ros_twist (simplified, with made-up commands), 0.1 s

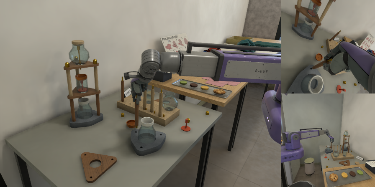R 667 159 192, 0 0 -100, 64 -77 0, 10, tips 15 34 122, 24 59 122, 6 59 122, -8 29 64, -17 31 57. Base. Camera 355 941 587, 32 -86 -40, -93 -36 2

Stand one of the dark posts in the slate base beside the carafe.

twist: {linear: {x: 0.000, y: -0.003, z: -0.047}, angular: {x: 0.00, y: 0.00, z: 0.00}}
gripper: {position: 0.000}
thumb: {thumb_x: 0.000, thumb_y: 0.000, thumb_z: 0.000}
index: {index_x: 0.000, index_y: 0.000, index_z: 0.000}
middle: {middle_x: 0.001, middle_y: 0.011, middle_z: 0.008}
ring: {ring_x: 0.000, ring_y: 0.000, ring_z: 0.000}
little: {little_x: 0.005, little_y: -0.002, little_z: 0.011}
cmd_vel: {linear: {x: 0.000, y: 0.000}, angular: {z: 0.00}}
